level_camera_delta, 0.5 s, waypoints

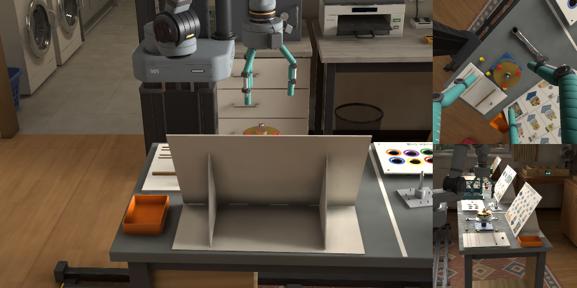R 99 578 1439, 0 100 0, 100 0 -9, 128. Base. Camera 1593, -2 45 90, 100 4 0

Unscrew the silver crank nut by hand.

R500547500 B500500500
